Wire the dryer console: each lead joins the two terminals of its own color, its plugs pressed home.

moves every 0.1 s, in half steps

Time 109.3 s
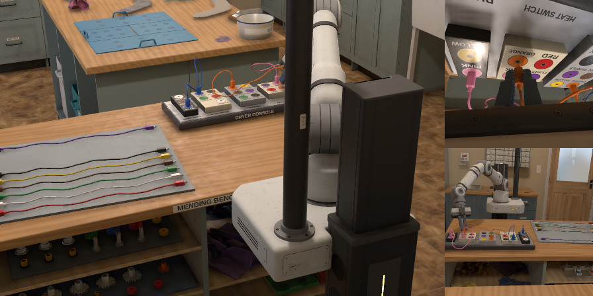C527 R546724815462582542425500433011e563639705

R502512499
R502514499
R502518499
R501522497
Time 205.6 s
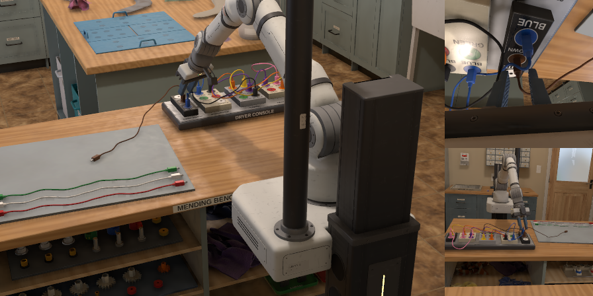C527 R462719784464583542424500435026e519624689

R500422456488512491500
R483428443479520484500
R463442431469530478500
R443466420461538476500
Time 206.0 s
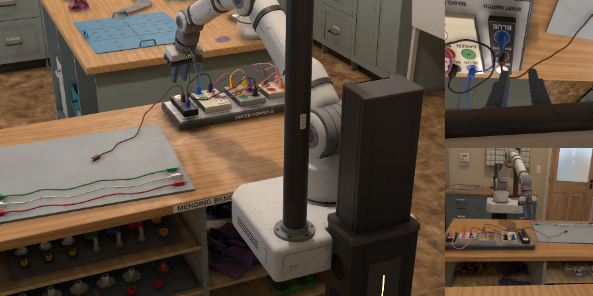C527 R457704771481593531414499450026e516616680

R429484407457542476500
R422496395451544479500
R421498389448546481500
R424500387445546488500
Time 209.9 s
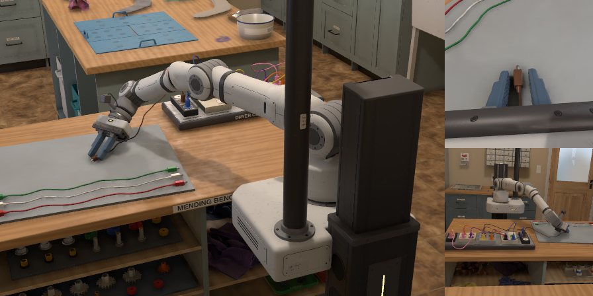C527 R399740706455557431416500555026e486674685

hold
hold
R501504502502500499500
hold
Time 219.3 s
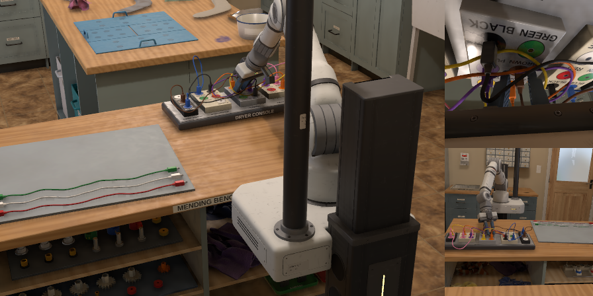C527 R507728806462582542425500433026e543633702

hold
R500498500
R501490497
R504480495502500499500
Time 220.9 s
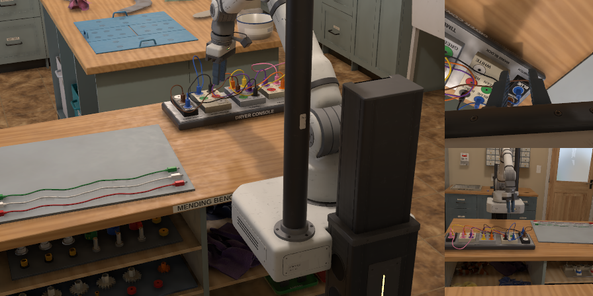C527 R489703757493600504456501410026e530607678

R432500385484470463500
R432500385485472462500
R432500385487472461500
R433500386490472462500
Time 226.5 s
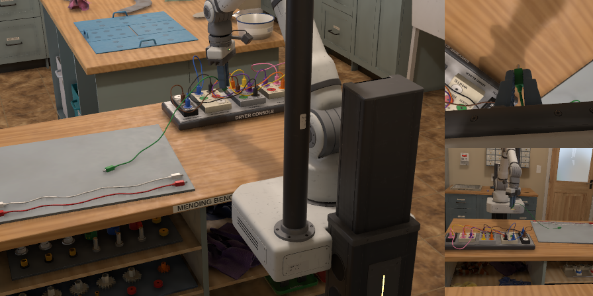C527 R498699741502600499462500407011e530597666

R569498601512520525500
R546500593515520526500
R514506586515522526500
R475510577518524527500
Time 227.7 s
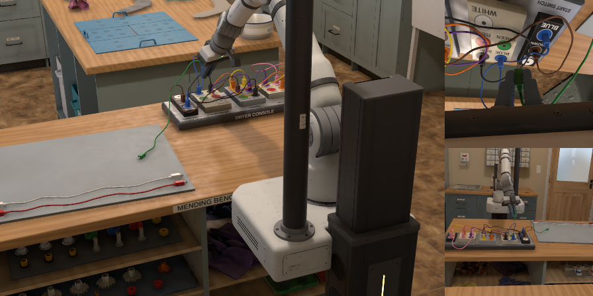C527 R479705782462582543426500433011e531610681

hold
hold
hold
hold
hold
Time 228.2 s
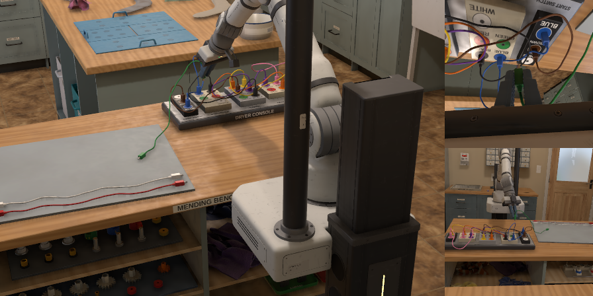C527 R479705782462582543425501433011e530610681

hold
R499508507
R498518517498500501500
R496532534
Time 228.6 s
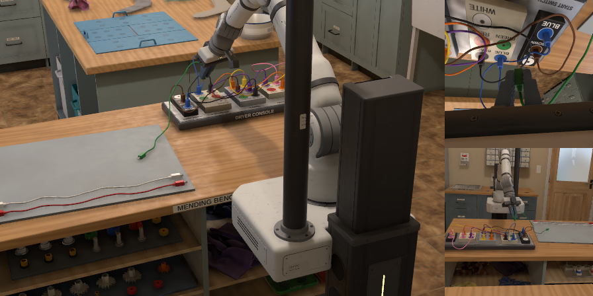C527 R479707783462582543425500433011e530612683

R497542543
R498548545
R498548540
R497544527
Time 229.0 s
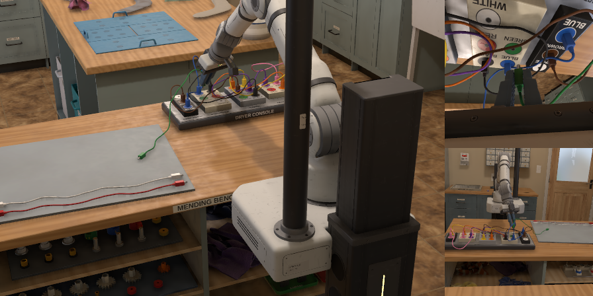C527 R478717793462582542425500433011e528623692

R499538514
R500526504
R500518500
R500512500
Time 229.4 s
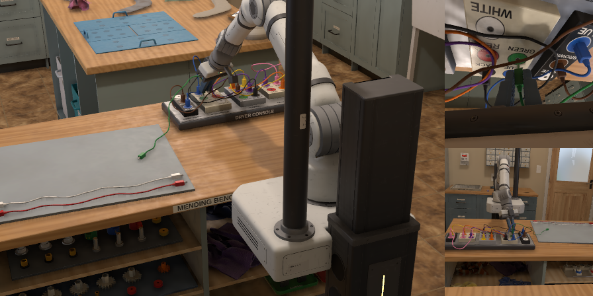C527 R478723795462582542425500433011e527628694

R500510500
R500510500
R499512498
R499514498
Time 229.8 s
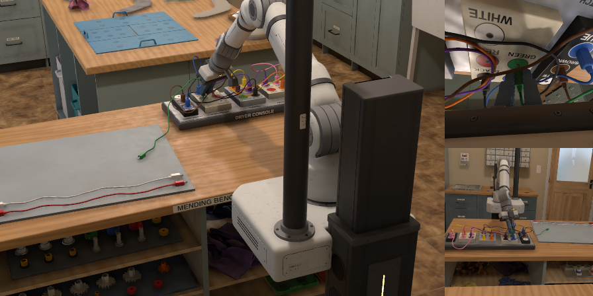C527 R478725795462582543425500434011e527629695

R501520497
R499528498
R500534500
R497530499
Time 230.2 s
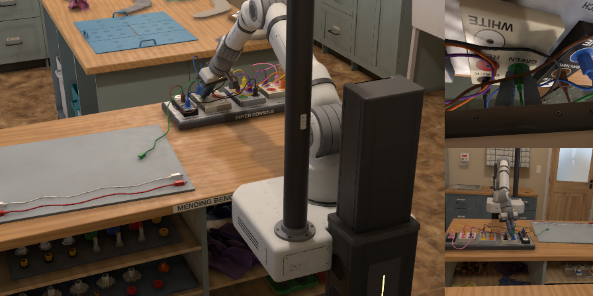C527 R478727795462582543425500434011e527630696

R497532499
hold
hold
R497522499
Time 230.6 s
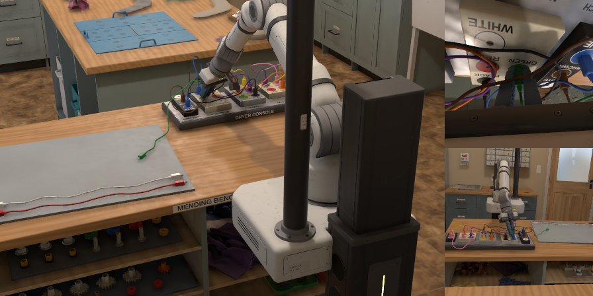C527 R478727795461581544425500434011e527630696

R497514499
R497506499
R497498499
hold
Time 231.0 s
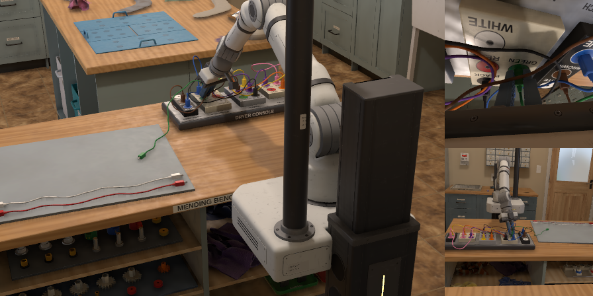C527 R478727795462582543425500434011e527630695

hold
R497498499500500500515
hold
hold
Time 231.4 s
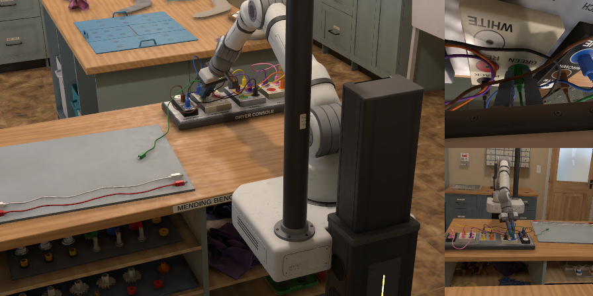C527 R478727795463582543425500434017e527630695

R500498500
hold
R502494496
R505486493
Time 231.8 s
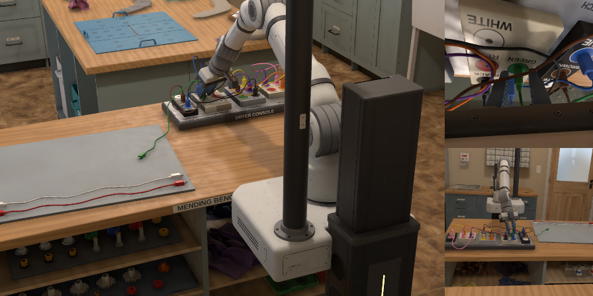C527 R478727794462582543425500434026e527629695

R509468488
R511452482496502498500
R509436472493506495500
R505426460488512491500
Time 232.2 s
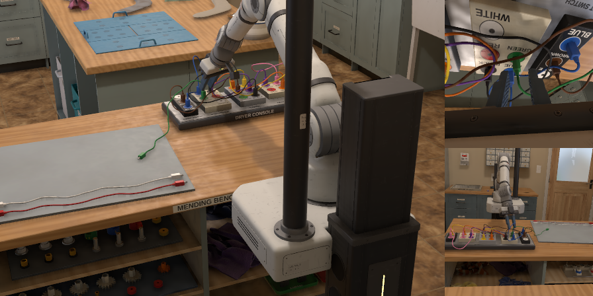C527 R480717790465584541424500435026e528621691

R493430444479518484500
R480440429472524479500
R461462416464532477500
R447478406457538474500
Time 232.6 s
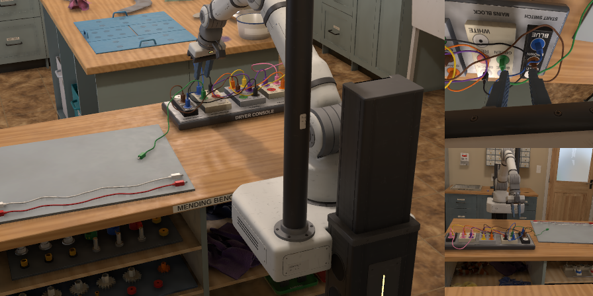C527 R475704775482594528414499450026e523614682

R436494400451540475500
R432500396447542480500
R431502394445542485500
R428502394445540488500
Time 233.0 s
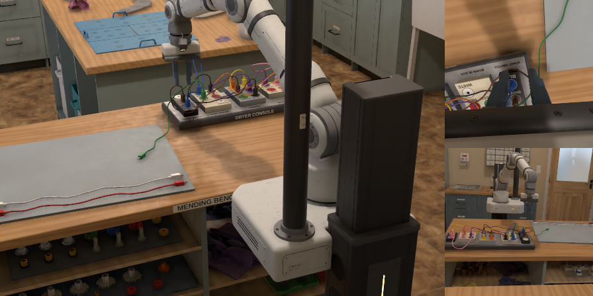C527 R461703754501600493402499479026e511622682

R428506398443540493500
R432514405443540498500
R444530417445540501500
R453548430447538505500
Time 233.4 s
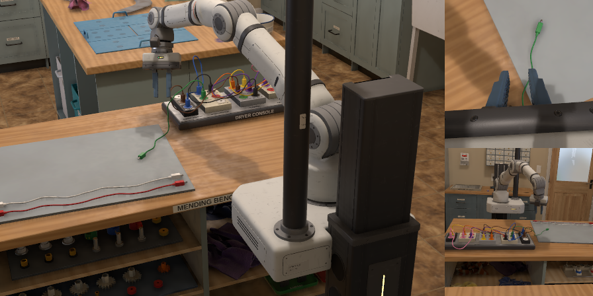C527 R447707733496589455400500509026e503635686

R463568443450536510500
R469580453452534513500
R476576461458532515500
R480566470466528513500
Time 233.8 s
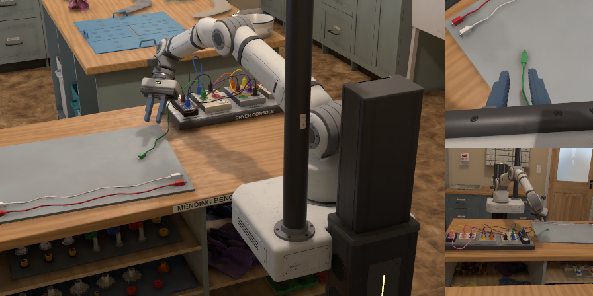C527 R440722723475568431406500534026e503647692

R487546477475520509500
R492530486485512506500
R496514493493506504500
hold
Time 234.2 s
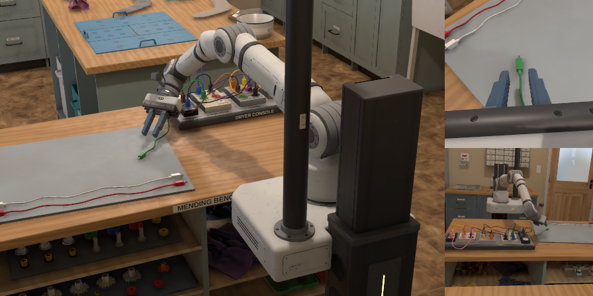C527 R438729720464557426410500543026e504652694

hold
R495508491
R491518480
R485528465502500499500
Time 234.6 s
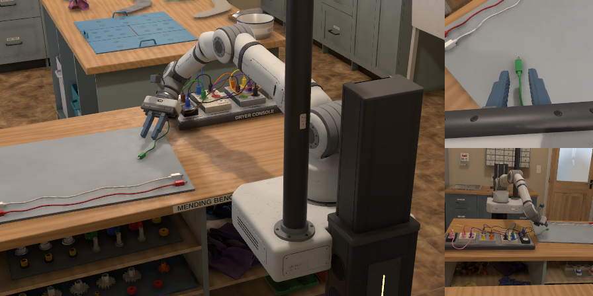C527 R437731717464557426410500543026e503652694

R481536458
R483536462
R486532471
R492524482
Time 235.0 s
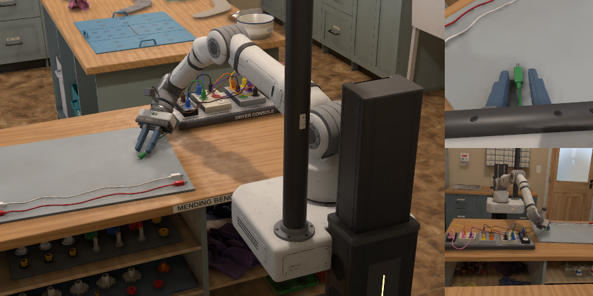C527 R434739710464558426410500544026e500652691

R497516490
R498506497
hold
hold
hold
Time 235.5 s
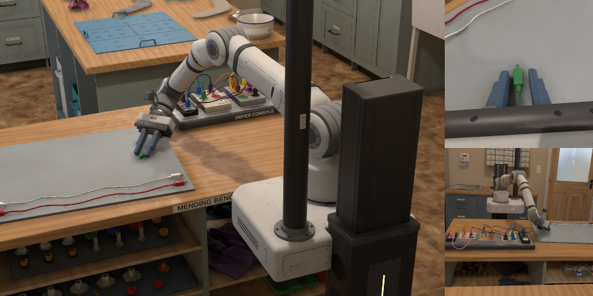C527 R433741708464558426410500544026e499653691

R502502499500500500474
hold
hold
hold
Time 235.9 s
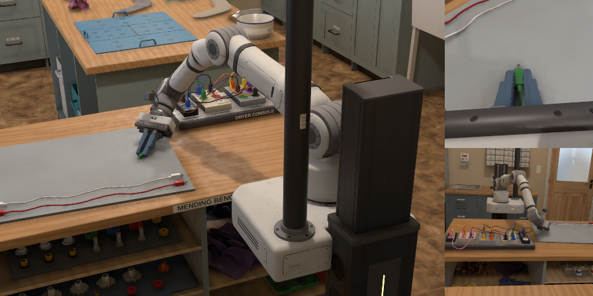C527 R433741708464557426410499544011e499652691

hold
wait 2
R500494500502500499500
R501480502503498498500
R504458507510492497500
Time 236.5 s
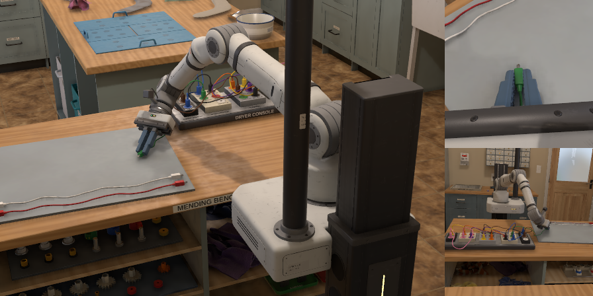C527 R433738709465559427410500543011e499651691

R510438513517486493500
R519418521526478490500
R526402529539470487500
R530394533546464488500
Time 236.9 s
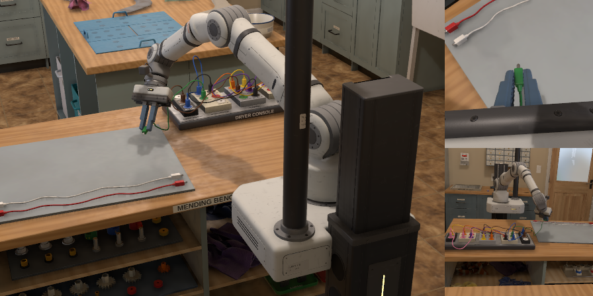C527 R438719714483577439403499525011e500638685

R536396535550460487500
R545412543551462492500
R556430553548464496500
R569456564546466499500
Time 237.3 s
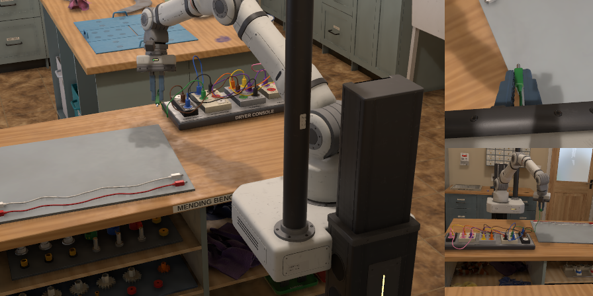C527 R448701724500595469400499497011e504620675

R578476573543468503500
R587488580541468504500
R589492583541470507500
R590496582540470509500
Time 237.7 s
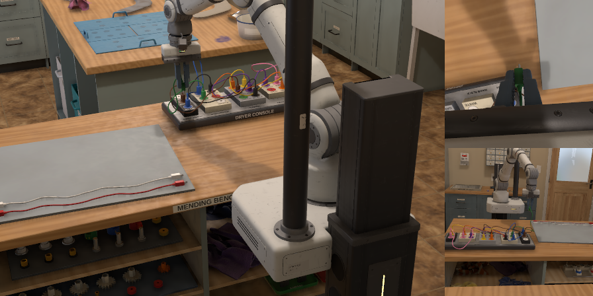C527 R467699742499600500404499474011e515608671

R592498581538470510500
R592498581537472513500
R592498581537472516500
R594500580534470520500
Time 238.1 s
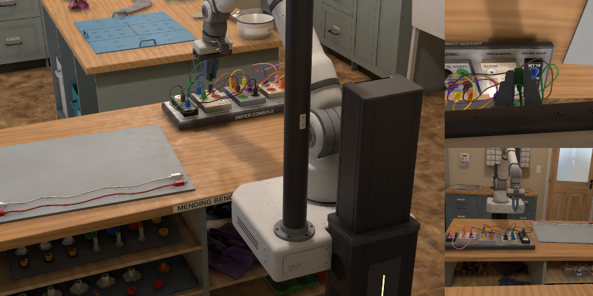C527 R487698760486596526412500453011e529601669

R591502579532472521500
R585510576529476518500
R579518570525478516500
R568524558520482514500
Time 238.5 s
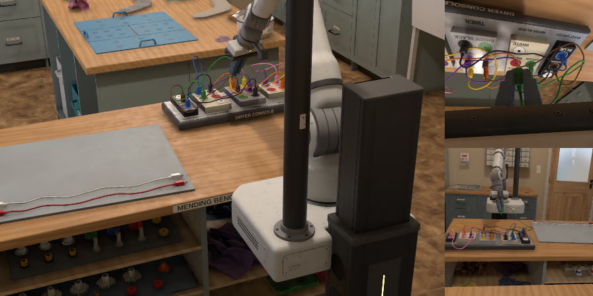C527 R506701776468586540422500438011e541601674

R554526547515488510500
R535518533510492506500
R520512519506494503500
R509504508
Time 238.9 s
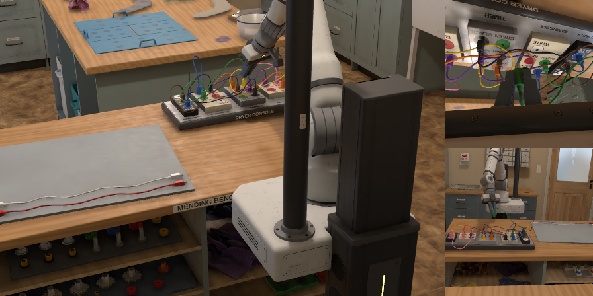C527 R513705782462582543425501434011e546605680

hold
hold
hold
hold
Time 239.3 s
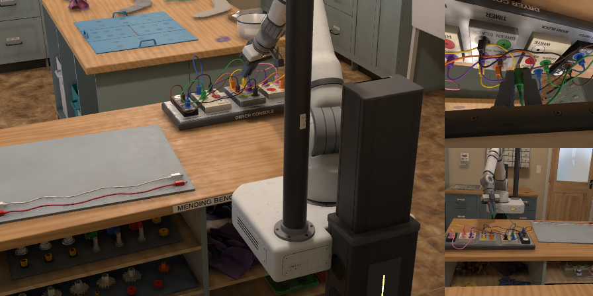C527 R513705782462582543425501434011e547605680

hold
hold
R499510507498500501500
R500520516
R501536530
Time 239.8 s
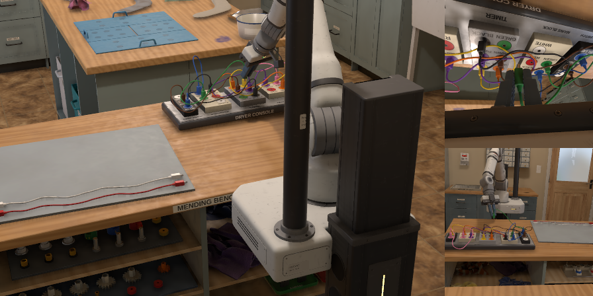C527 R513707784462582543425500433011e546607683

R502546536
R502550536
R502548531
R500542521
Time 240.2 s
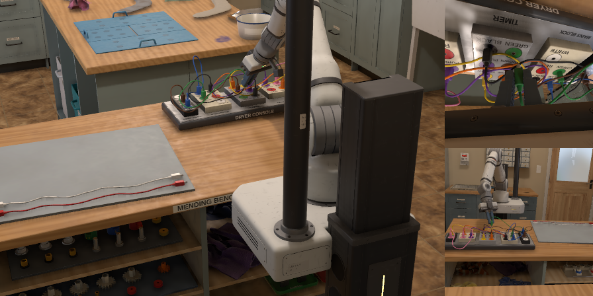C527 R513718791462582543425500433011e546616691

R500538509
R500528500
R499518498
hold
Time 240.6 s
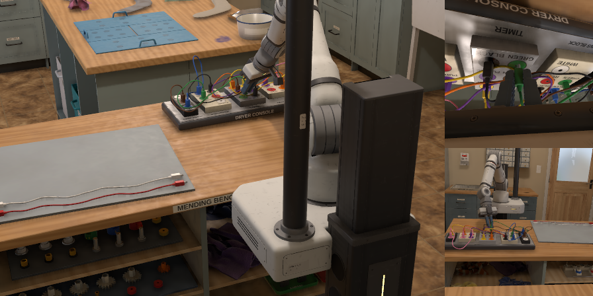C527 R513724792462582543425500434011e546620694

R500502500
R497500506
R493500511
R490500515
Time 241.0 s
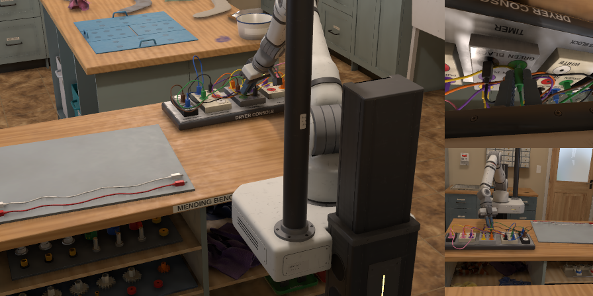C527 R512725794462582543425500433011e545621695

R490500515
R492498514
R493498511
R498498504
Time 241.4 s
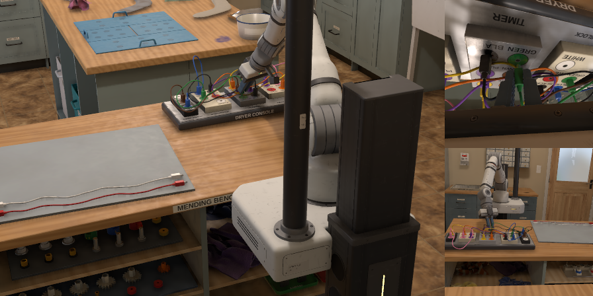C527 R510725797462582543425500433011e544623696

R503500494
R507500489
R508498491
R504498495
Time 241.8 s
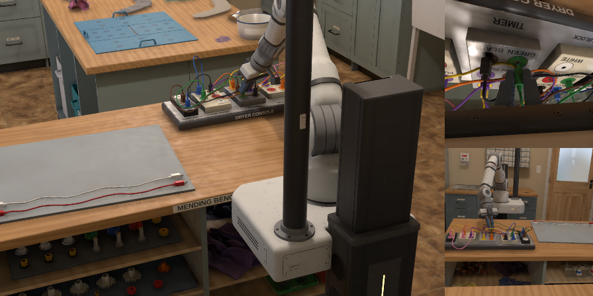C527 R511725795462582543425500433011e545622695

R501500497
R499506498
R500510500
R500514500
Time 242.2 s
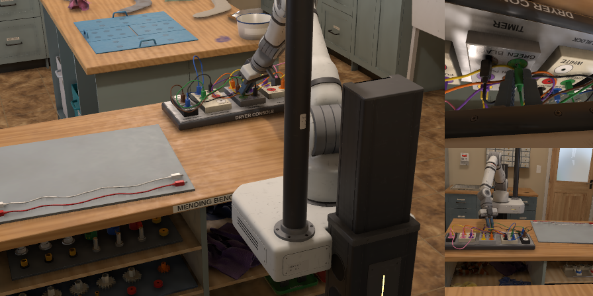C527 R511725795462582543425500434011e545623696

R500520500
R499530498
R497536499
R497544499
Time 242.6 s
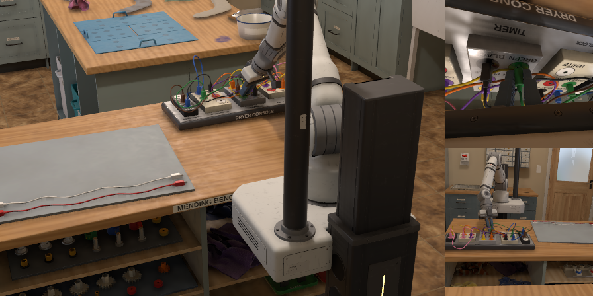C527 R512727795461581544425501434011e545624696

R497544499
R497544499
R497542499
R497532499
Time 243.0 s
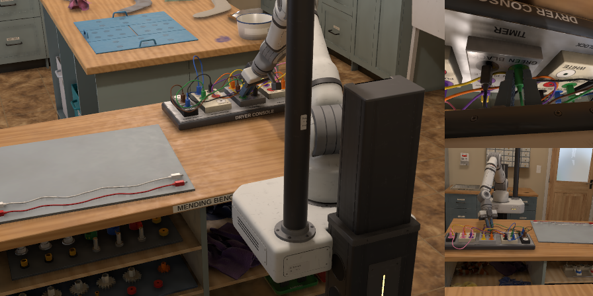C527 R512727795461580545425501434011e545624697

R497520499
R497510499
R497502499
hold
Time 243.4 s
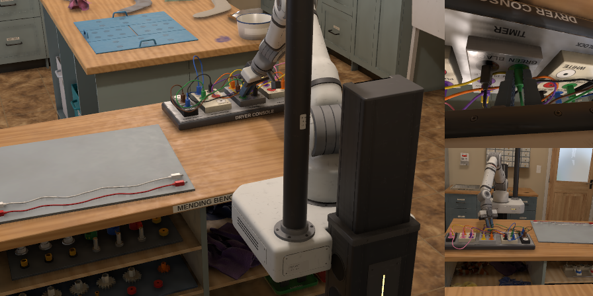C527 R512727795462581544425500434011e545624696

hold
R499502498498500501515
hold
hold
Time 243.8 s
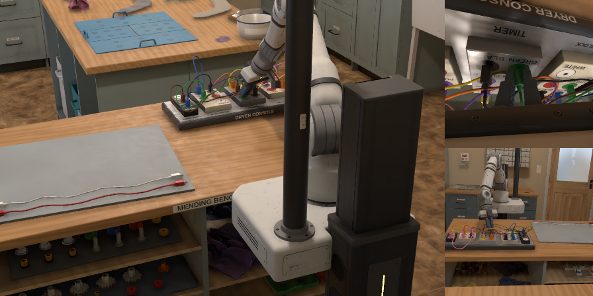C527 R512727795462582543425500434012e545624696

hold
R500498500
R500498500
R500498500
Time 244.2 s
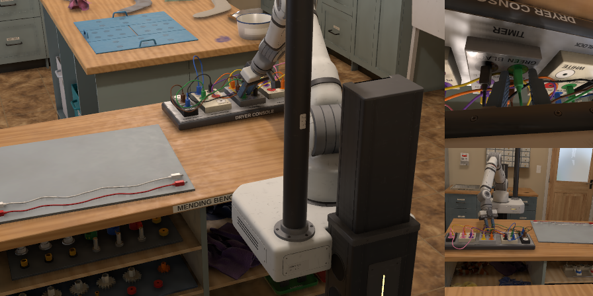C527 R511728795462582543425500434026e545624696

R501492497
R503482494
R509464488
R511446480499498498500
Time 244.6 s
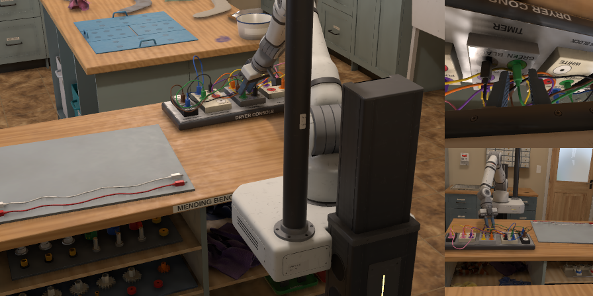C527 R512724794462582543425500434026e545620694

R511430466495494496500
R505422451491490492500
R492430433487486485500
R474446418482480480500
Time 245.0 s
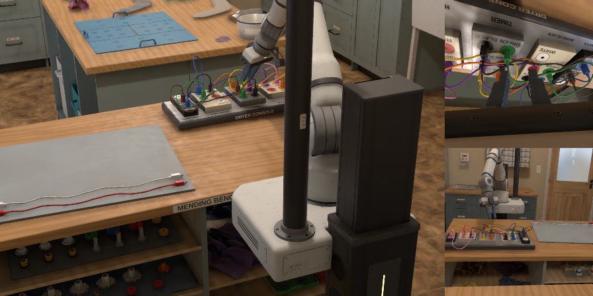C527 R513708783464587535430500429026e546609684

R457468405477476476500
R444486394477474472500
R437494386478472469500
R435496385477472467500
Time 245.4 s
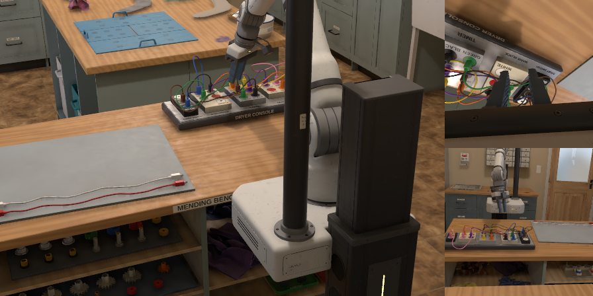C527 R502703761478596515445501417026e538601674

R435500385478472466500
R432502385482470464500
R432500385484470463500
R433498386485472462500
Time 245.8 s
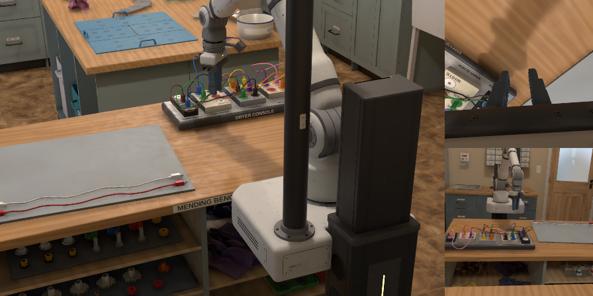C527 R487703736503600500464501407026e526599666

R433498386485472462500
R431498387488470463500
R431498387493470463500
R431500387494472462500
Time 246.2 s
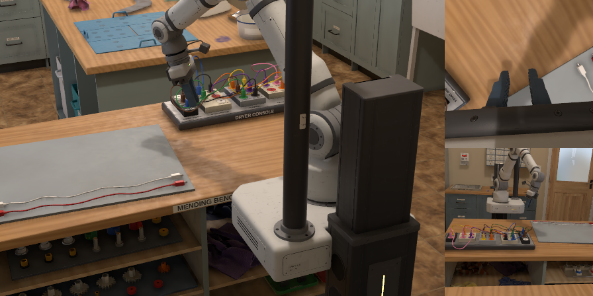C527 R472703711532595496485501401026e511601657

R432504389494474462500
R435508394497472463500
R443524404500472463500
R450542416503474464500
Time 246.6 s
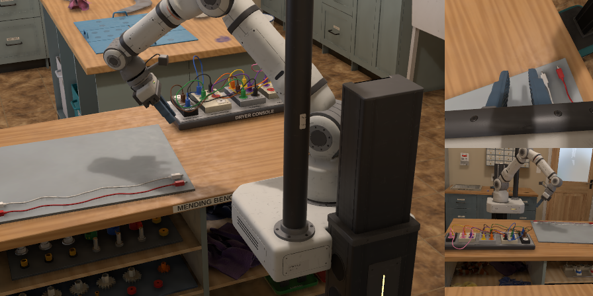C527 R458705688558582504507501400026e494609648

R458564434504476466500
R467580445503478469500
R475580457505480472500
R480570465505482476500
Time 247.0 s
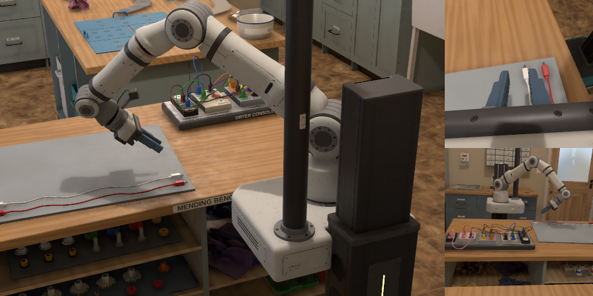C527 R450721675574565518524500403026e476626641

R485550474504488484500
R491532484502492492500
R496514493501496497500
R499504498
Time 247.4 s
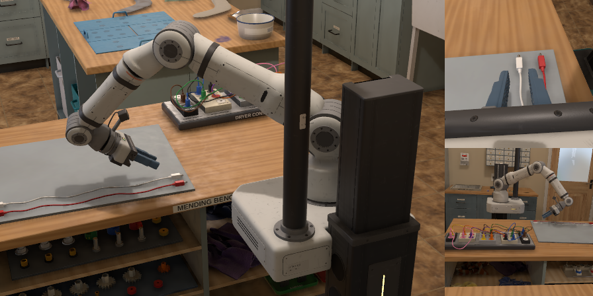C527 R448729672578558525530500405026e470634638

hold
hold
R511506503
R523516508
